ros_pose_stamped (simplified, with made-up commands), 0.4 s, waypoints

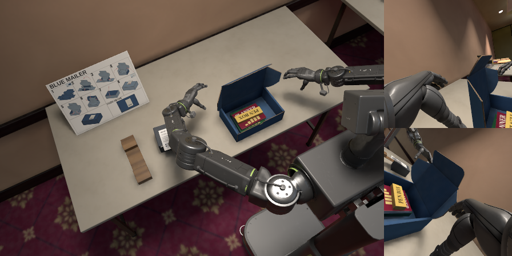R 545 -249 934, 36 24 -90, 74 52 43, 81, tips 12 -11 103, 18 89 104, 3 90 105, -10 90 102, -23 87 86. L 647 169 990, -2 -74 -67, -75 46 -47, 81, tips 13 11 103, 18 -89 104, 4 -90 105, -11 -90 102, -23 -88 86. Base. Camera -85 491 2112, 48 -15 -87, -45 -89 -9
right_pose: {position: {x: 0.5447, y: -0.2487, z: 0.9342}, orientation: {x: 0.448, y: 0.866, z: 0.194, w: 0.105}}
right_gripper: {position: 0.0806}
right_thumb: {thumb_x: 0.0124, thumb_y: -0.0106, thumb_z: 0.1031}
right_index: {index_x: 0.0176, index_y: 0.0891, index_z: 0.1038}
right_middle: {middle_x: 0.0032, middle_y: 0.0898, middle_z: 0.1052}
right_ring: {ring_x: -0.0102, ring_y: 0.0904, ring_z: 0.1018}
right_little: {little_x: -0.0229, little_y: 0.0869, little_z: 0.0863}
left_pose: {position: {x: 0.6469, y: 0.1694, z: 0.9903}, orientation: {x: 0.373, y: -0.835, z: 0.363, w: 0.177}}
left_gripper: {position: 0.0806}
left_thumb: {thumb_x: 0.0128, thumb_y: 0.0107, thumb_z: 0.1032}
left_index: {index_x: 0.0176, index_y: -0.0892, index_z: 0.1038}
left_middle: {middle_x: 0.0035, middle_y: -0.0899, middle_z: 0.1052}
left_ring: {ring_x: -0.0109, ring_y: -0.0903, ring_z: 0.1025}
left_little: {little_x: -0.0230, little_y: -0.0877, little_z: 0.0858}
base: {forward: 0.0000, left: 0.0000, turn_left: 0.000}

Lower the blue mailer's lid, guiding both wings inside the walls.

right_pose: {position: {x: 0.5827, y: -0.2640, z: 0.9566}, orientation: {x: 0.435, y: 0.888, z: 0.137, w: 0.065}}
right_thumb: {thumb_x: 0.0124, thumb_y: -0.0109, thumb_z: 0.1036}
right_index: {index_x: 0.0177, index_y: 0.0896, index_z: 0.1038}
right_middle: {middle_x: 0.0033, middle_y: 0.0899, middle_z: 0.1052}
right_ring: {ring_x: -0.0102, ring_y: 0.0905, ring_z: 0.1017}
right_little: {little_x: -0.0232, little_y: 0.0879, little_z: 0.0860}
left_pose: {position: {x: 0.6612, y: 0.1337, z: 0.9827}, orientation: {x: 0.369, y: -0.828, z: 0.378, w: 0.187}}
left_thumb: {thumb_x: 0.0122, thumb_y: 0.0103, thumb_z: 0.1032}
left_middle: {middle_x: 0.0036, middle_y: -0.0897, middle_z: 0.1054}
left_little: {little_x: -0.0231, little_y: -0.0886, little_z: 0.0852}
base: {forward: 0.0000, left: 0.0001, turn_left: 0.000}
